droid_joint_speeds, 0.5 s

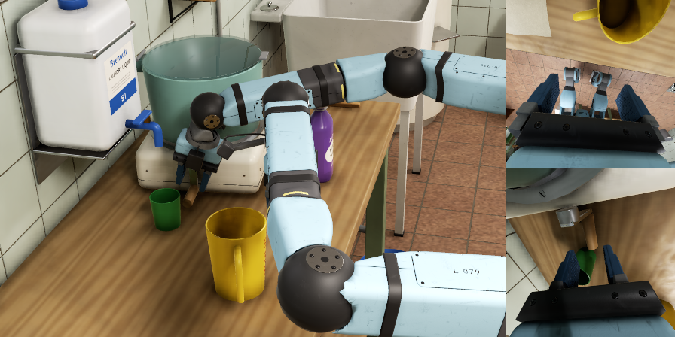R joints 90 16 -101 43 -92 69 -67, 874 -229 83, 30 -4 -95, -95 -12 -29, 41. L joints 97 21 -84 92 96 -98 72, 588 45 229, 0 0 -100, 0 -100 0, 94. Torso joints 229. Camera 258 1202 953, 28 -83 -48, -95 -29 -5

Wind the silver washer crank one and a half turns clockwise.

[-0.15, -0.24, -0.01, -0.49, 0.03, 0.04, -0.25, 0.62, 0.00, 0.00, 0.00, 0.00, 0.00, 0.00, 0.00, 0.00, 0.000]
